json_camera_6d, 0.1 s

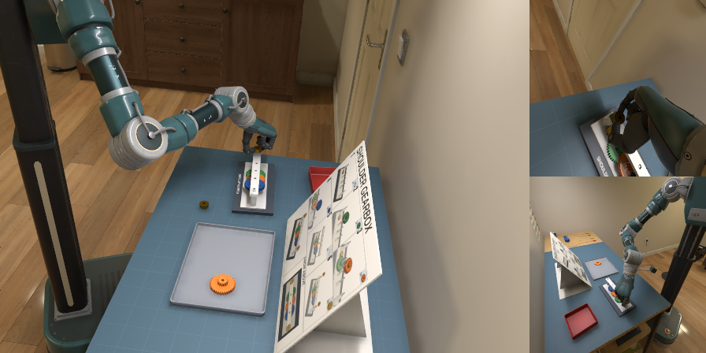R -20 -69 1406, -7 83 55, 85 -25 47, 9, tips 18 30 106, 18 63 107, 7 44 63, -10 41 58, -21 40 52. Base. Camera 801, 7 -82 -57
{"arm": {"position": [-0.020, -0.069, 1.406], "rotation": [-0.528, -0.501, 0.685, 0.846, -0.246, 0.472], "gripper": 0.009, "thumb": [0.018, 0.030, 0.106], "index": [0.018, 0.063, 0.107], "middle": [0.007, 0.044, 0.063], "ring": [-0.010, 0.041, 0.058], "little": [-0.021, 0.040, 0.052]}, "base": [0.000, 0.000, 0.000]}

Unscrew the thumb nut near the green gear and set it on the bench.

{"arm": {"position": [-0.018, -0.070, 1.406], "rotation": [-0.831, -0.359, 0.424, 0.552, -0.438, 0.710], "gripper": 0.000, "thumb": [0.018, 0.036, 0.103], "index": [0.020, 0.054, 0.103], "middle": [0.007, 0.045, 0.063], "ring": [-0.010, 0.041, 0.056], "little": [-0.021, 0.040, 0.052]}, "base": [0.000, 0.000, 0.000]}
